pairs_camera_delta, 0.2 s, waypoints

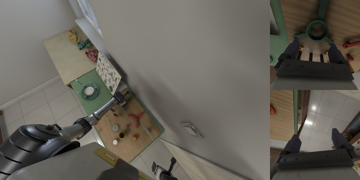R 172 534 601, 0 38 93, 89 42 -17, 94. L -130 124 894, -1 38 93, 62 73 -29, 88. Base. Head 27 68. Camera 960, 0 -38 -93

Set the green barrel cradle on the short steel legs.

L: position x=+9 y=-2 z=+11 rotation rx=+0.0 ry=+0.2 rz=+0.5 | base forward=+0 left=+0 turn_left=+0.0
